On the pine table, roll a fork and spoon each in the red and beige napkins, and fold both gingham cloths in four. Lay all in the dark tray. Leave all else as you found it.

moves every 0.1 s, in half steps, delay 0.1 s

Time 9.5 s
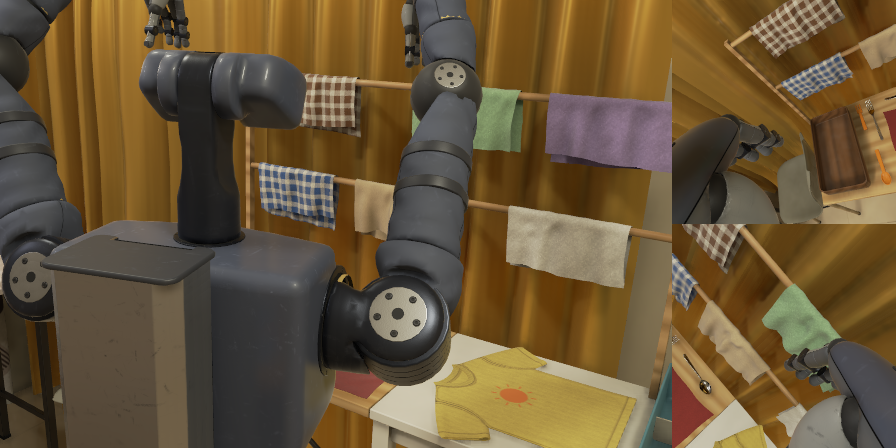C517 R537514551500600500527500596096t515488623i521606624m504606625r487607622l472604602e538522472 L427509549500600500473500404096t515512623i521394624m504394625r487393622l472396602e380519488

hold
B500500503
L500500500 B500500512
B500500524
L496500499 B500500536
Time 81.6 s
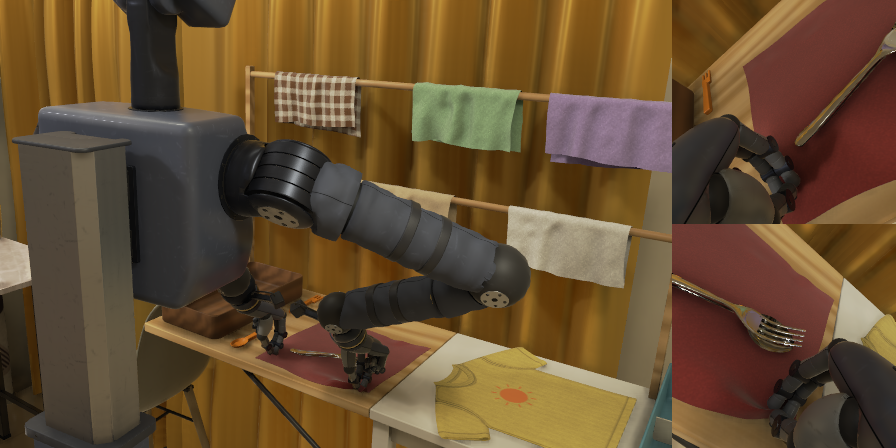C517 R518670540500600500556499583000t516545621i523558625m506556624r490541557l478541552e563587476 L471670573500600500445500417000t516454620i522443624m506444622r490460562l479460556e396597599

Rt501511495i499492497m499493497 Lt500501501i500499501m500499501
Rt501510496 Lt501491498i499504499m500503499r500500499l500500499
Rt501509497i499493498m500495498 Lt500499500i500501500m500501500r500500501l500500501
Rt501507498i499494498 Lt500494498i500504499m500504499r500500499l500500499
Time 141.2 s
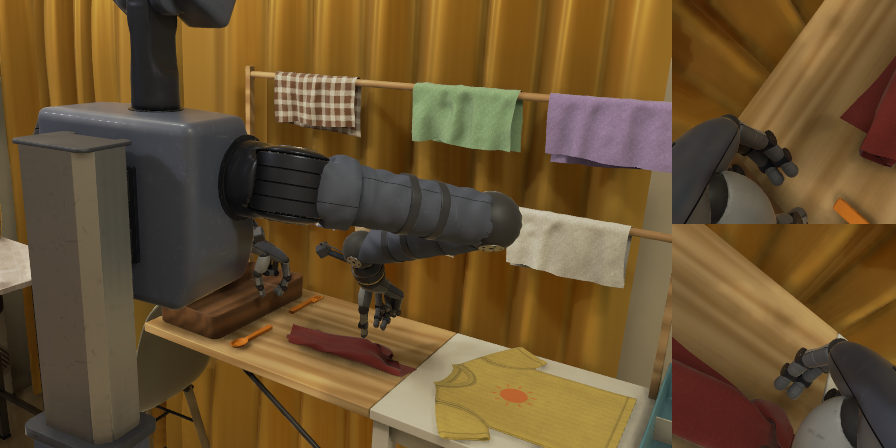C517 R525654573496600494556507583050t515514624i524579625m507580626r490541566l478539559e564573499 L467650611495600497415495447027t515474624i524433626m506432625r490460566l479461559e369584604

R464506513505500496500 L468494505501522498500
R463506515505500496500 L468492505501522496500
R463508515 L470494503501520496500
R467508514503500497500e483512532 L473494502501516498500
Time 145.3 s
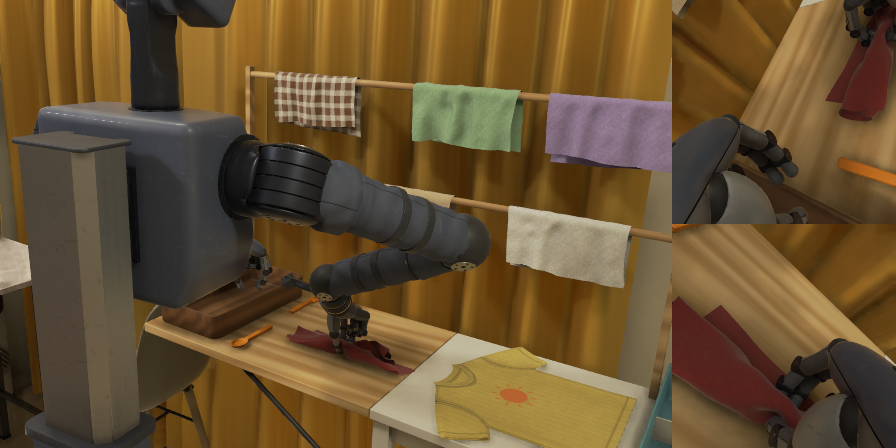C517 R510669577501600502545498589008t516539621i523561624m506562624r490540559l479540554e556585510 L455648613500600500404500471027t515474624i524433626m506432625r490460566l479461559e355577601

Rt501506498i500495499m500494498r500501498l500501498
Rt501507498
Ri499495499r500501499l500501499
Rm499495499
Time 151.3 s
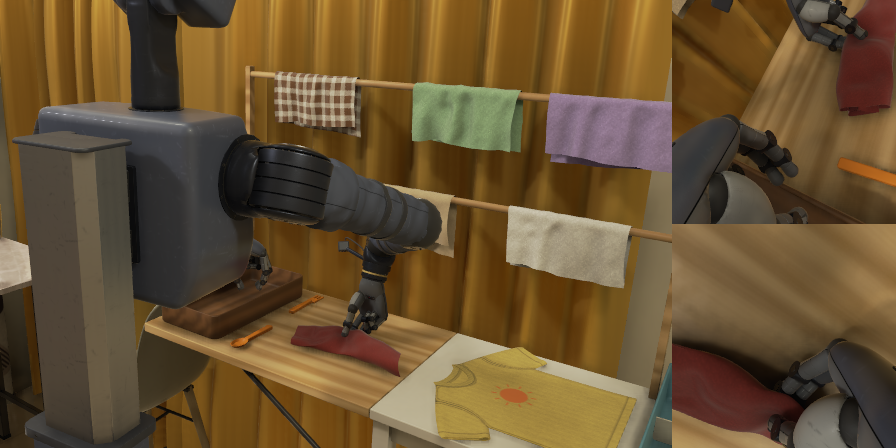C517 R513665586450557435534582545000t515541622i523556624m506555624r490543556l478542551e540585533 L455648613500600500404500471027t515474624i524433626m506432625r490460566l479461559e355577601

R500504500502500499500
hold
hold
hold
hold
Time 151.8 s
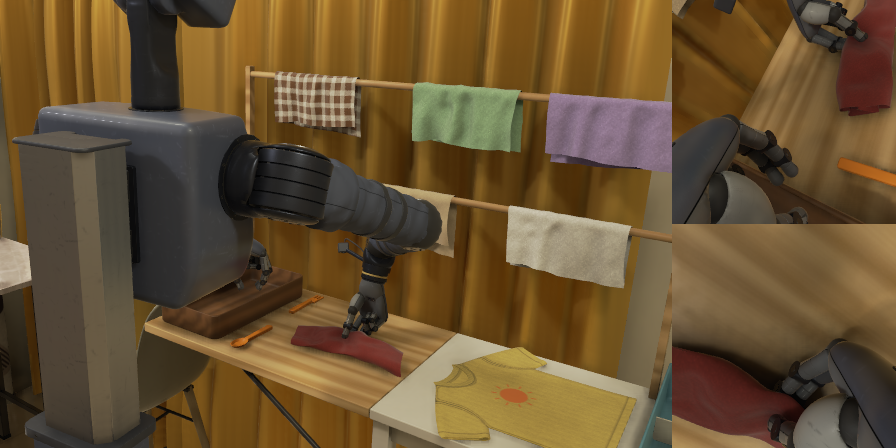C517 R513666586450558435535582546000t515541622i523556624m506555624r490543556l478542551e540585533 L455648613500600500404500471027t515474624i524433626m506432625r490460566l479461559e355577601

hold
R499500498503500497500e508490498
R499500498508500493500
R499498496514498490500
R496500495519498486500
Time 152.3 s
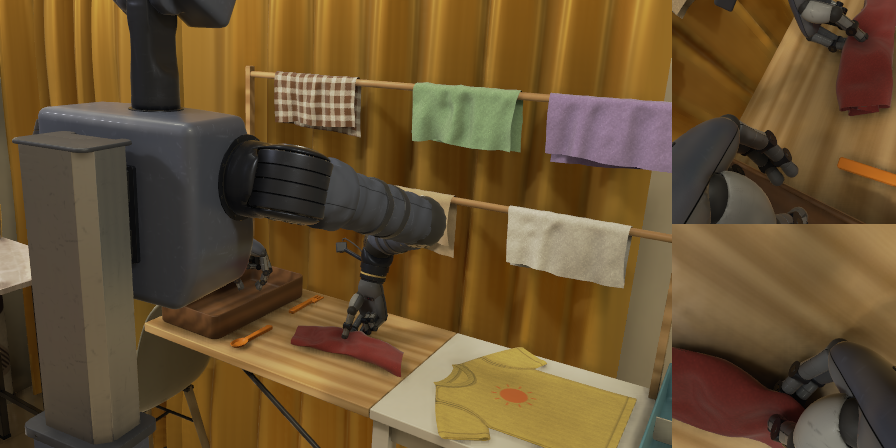C517 R513666586452562438538578549000t515541622i523556624m506555624r490543556l478542551e541583532 L455648613500600500404500472027t515474624i524433626m506432625r490460566l479461559e355577601

R496502493522498483500
R496500493524498482500
R496500493524498482500
R494500493523498485500t501510496
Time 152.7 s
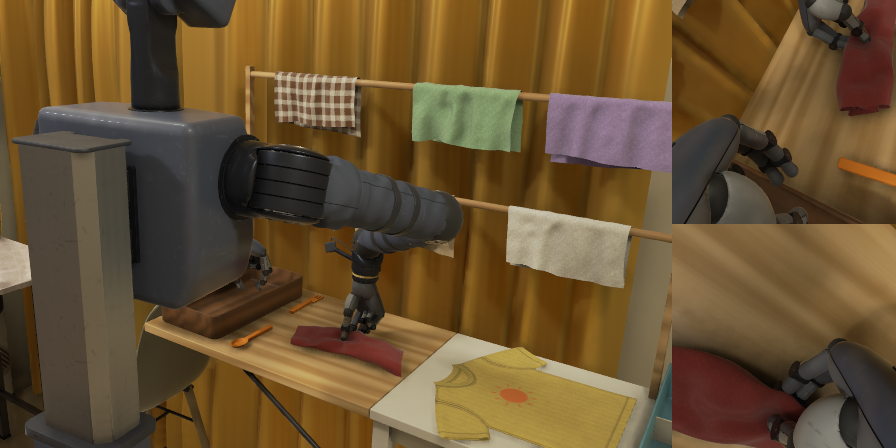C517 R512667585462577449546563562000t516541622i523556624m506555624r490543556l478542551e548580527 L455648613500600500404500472027t515474624i524433626m506432625r490460566l479461559e355577601

R496500493521498485500t501503499i500500499m500501500r500499502l500499501
R496502493519498486500t500488502i501511501m500512502r500499503l501497503e512488490
R496504493519498486500t499478502i501518501m500519502r500498508l501498507e510490491
R496502495521498485500t499476502i500518501m500518501r500499505e509496489
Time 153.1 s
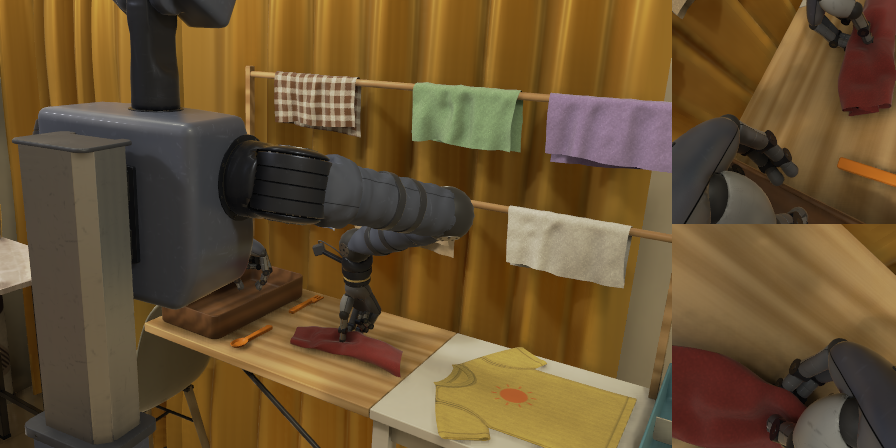C517 R512667584473588462551547572009t516538623i523562625m506561625r490542558l478540553e551577524 L455648613500600500404500471027t515474624i524433626m506432625r490460566l479461559e355577601

R496500495521498485500t499480500i500510500l500500505
R496500493521498485500t500492500r500500502l500500502
R496502493519498486500t500499500
R496500495517498488500r500500502l500500501
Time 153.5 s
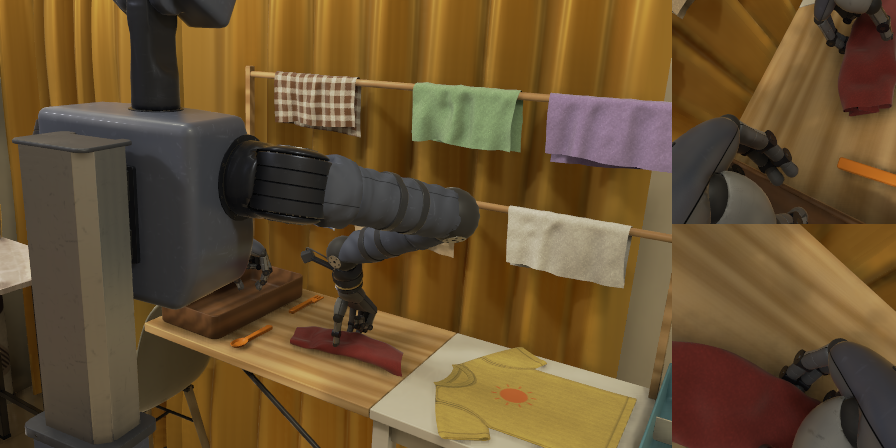C517 R511668583483596476554529579045t515515624i524575625m506575625r490541563l479539559e553577521 L455648613500600500404500472027t515474624i524433626m506432625r490460566l479461559e355577601

R496500495515498489500r500500502
R499502496514500490500t500501500
R499500498508500493500t500501500
R498500499505500496500
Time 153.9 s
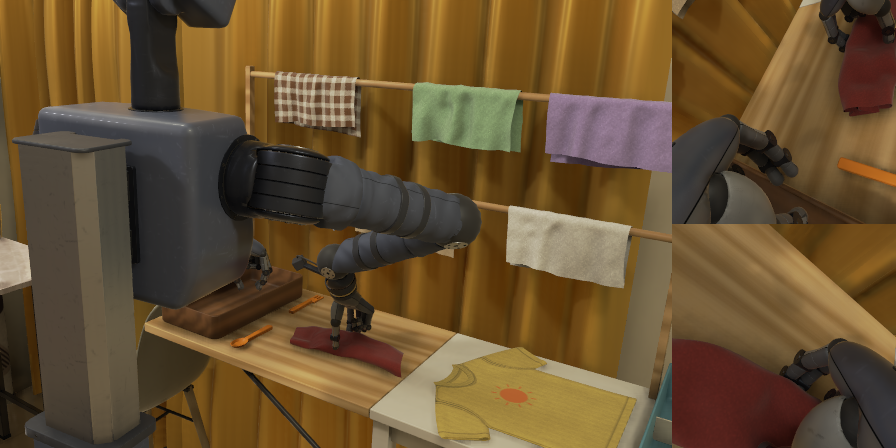C517 R511668583491599487555516582043t515518624i524575625m506575625r490541566l478539560e554579519 L455648613500600500404500472027t515474624i524433626m506432625r490460566l479461559e355577601

hold
hold
hold
R499494498502498499500t500491500i500509500m500509500
R499490498504498499500t500488500i500512500m500512500e504490499
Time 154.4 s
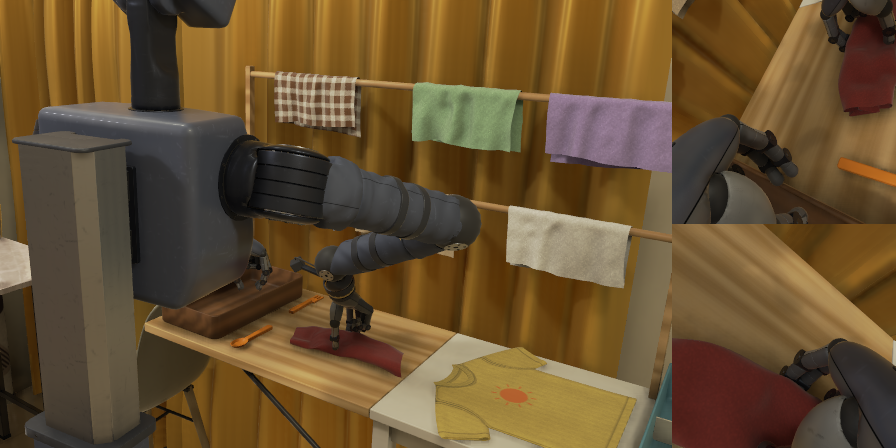C517 R511668583492599489556514582042t515518624i524575625m506575625r490541566l478539560e554580519 L455648613500600500404500471027t515474624i524433626m506432625r490460566l479461559e355577601

R499484498505500496500
R499478496507500496500
R498474494507500496500
R498472494508500493500
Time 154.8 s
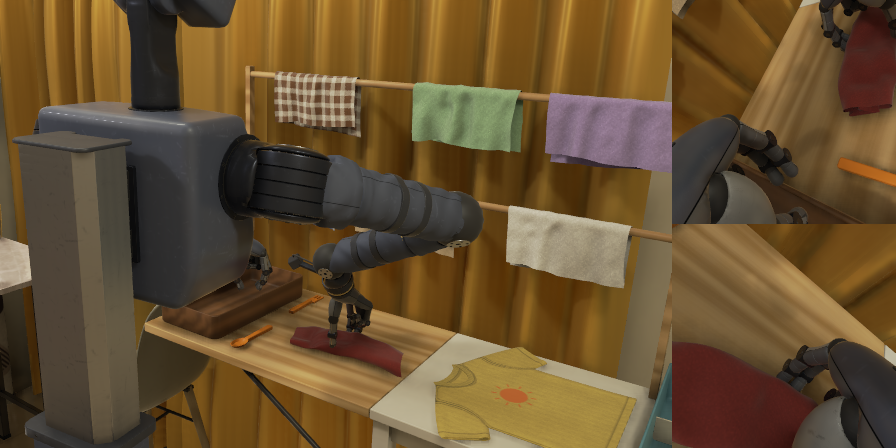C517 R511665583495600493555509583065t515507624i524587625m506587625r490541566l478539560e555578518 L455648613500600500404500471027t515474624i524433626m506432625r490460566l479461559e355577601

R498474494508500493500
R499476496507500496500
R499482498505500496500
R499488498
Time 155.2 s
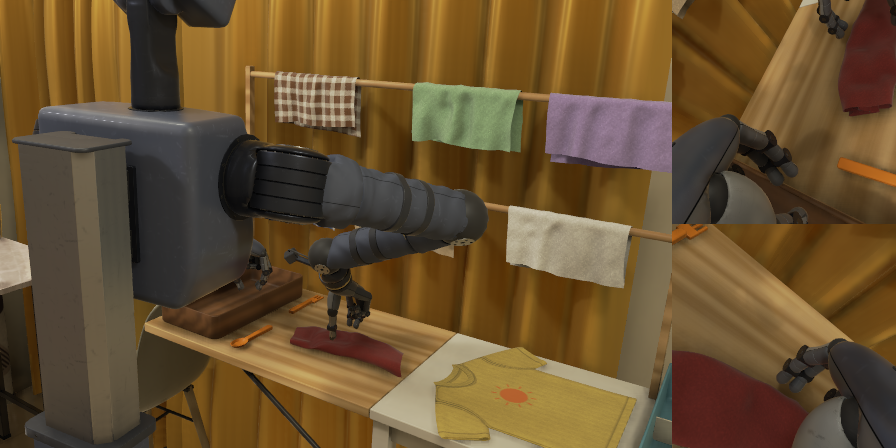C517 R511659582499600499555502583066t515506624i524587625m506587625r490541566l478539560e556576517 L455648613500600500404500472027t515474624i524433626m506432625r490460566l479461559e355577601

R499494498502500499500
hold
hold
hold
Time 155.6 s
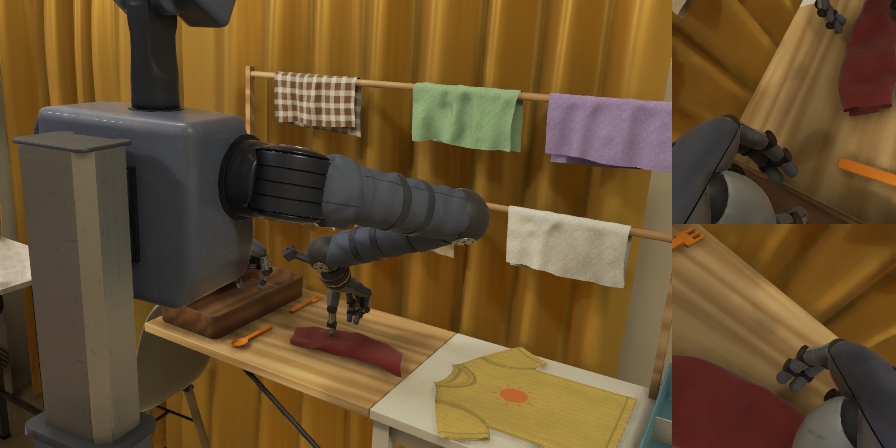C517 R511657581500600501555500583066t515506624i524587625m506587625r490541566l478539560e557576516 L455648613500600500404500472027t515474624i524433626m506432625r490460566l479461559e355577601

R502502501t500510500i500491500m500492500
R504504505500498500500t500513500i500488500m500488500
R506506507498494501500i500489500m500488500
R507508508498492501500t500505500i500499500m500498500e502490501
R509508510500492500500t500501500i500498500m500498500
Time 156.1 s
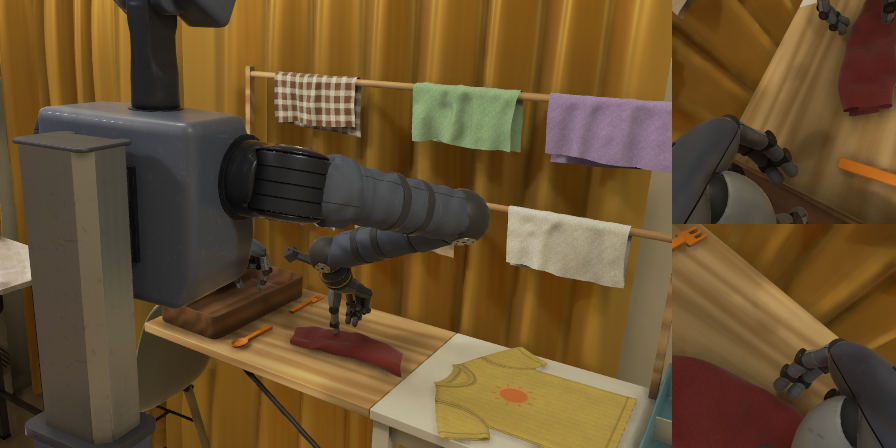C517 R511658582500600500554500584044t515517624i524577625m506577625r490541566l478539560e557576516 L455648613500600500404500471027t515474624i524433626m506432625r490460566l479461559e355577601

R509510510500492500500t500501500i500498500m500498500
R509512508498492501500t500508499i500494499m500494499r500500498l501500498
R506512507498492501500t500503500i500499500m500499500r500499500l501500500
R504514505t500499500
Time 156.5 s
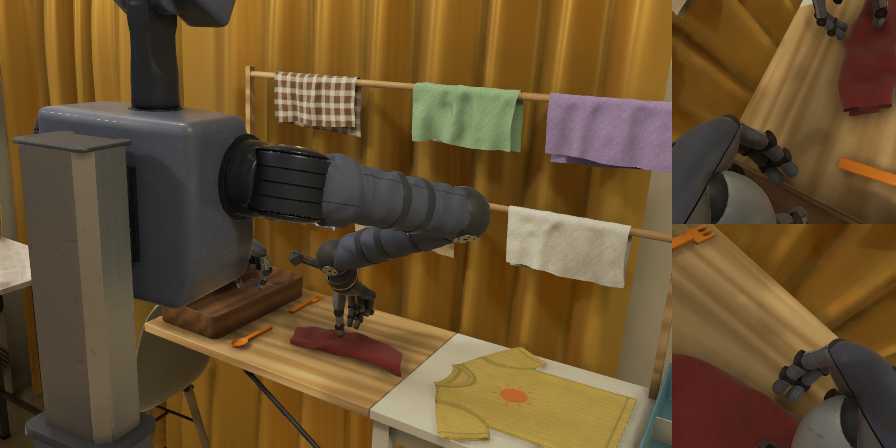C517 R513660584499600499548501588039t515520624i524574625m506574625r490541565l479539559e557575516 L455648613500600500404500471027t515474624i524433626m506432625r490460566l479461559e355576601

R503516503500498500500l500500501
R501518502499496502500
R502522501
R502522501500498500500
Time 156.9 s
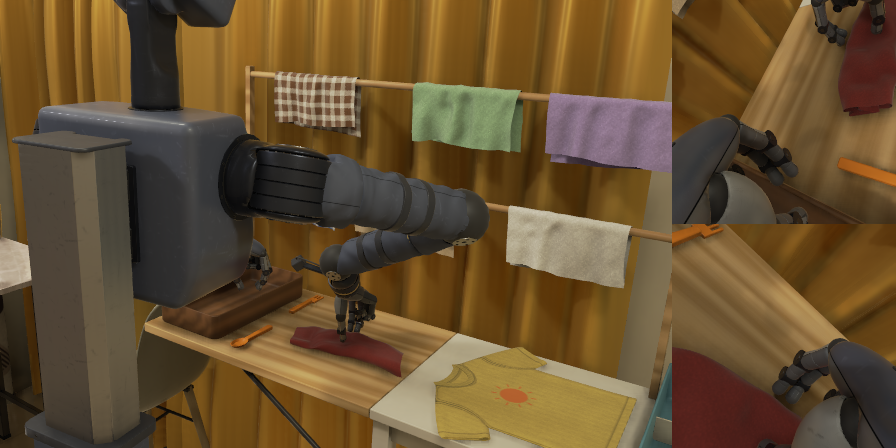C517 R514664585499600498545502589040t515519624i524574625m506574625r490540566l479539560e556577516 L455648613500600500404500471027t515474624i524433626m506432625r490460566l479461559e355576601

R501520502500498500500
R501514502
R500510500t500501500
R500506500
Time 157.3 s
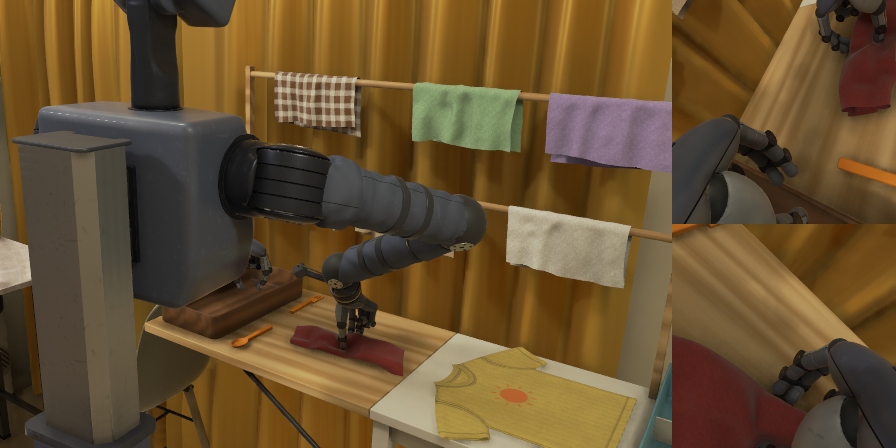C517 R514668586498600498544503590041t515519624i524574625m506574625r490540566l479539560e556579516 L455648613500600500404500472027t515474624i524433626m506432625r490460566l479461559e355576601

hold
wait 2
Rt500502500i500499500m500499500
Rt500507499i500497499m500497499r500501499l500500499
Rt500502500i500499500m500499500r500501500l500500499
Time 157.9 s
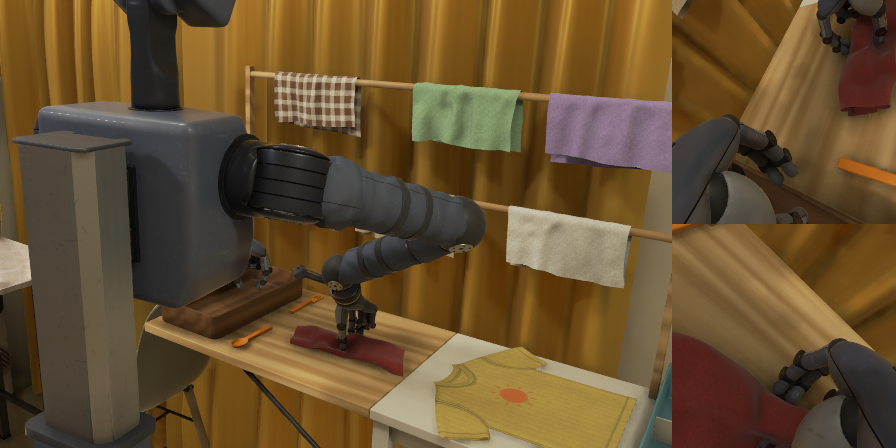C517 R514669586498600498544503590039t515520624i524574625m506574625r490540566l479539560e555579516 L455648613500600500404500472027t515474624i524433626m506432625r490460566l479461559e355576601

Rt501507499i500496500m500496499r500500499
Rt500500501i500499501m500498501r500500501l500500501
Rt500503500i500499500m500498500l500500501
Rt500509498i499496499m500496499r500500498l500500498
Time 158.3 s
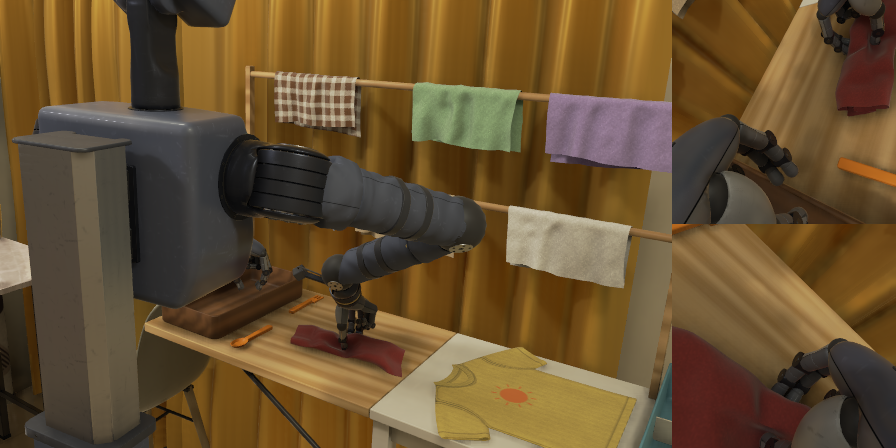C517 R514669586498600498544503590031t515524624i524571625m506570625r490540565l479539559e555579516 L455648613500600500404500471027t515474624i524433626m506432625r490460566l479461559e355576601

Rt500499500i500499500m499500500r500500501l501500500
Rt500499500r500500501
Rt500503500i500498500m500498500r499500500l500500501
Rt501512498i499494499m500494499r500500497l500500498
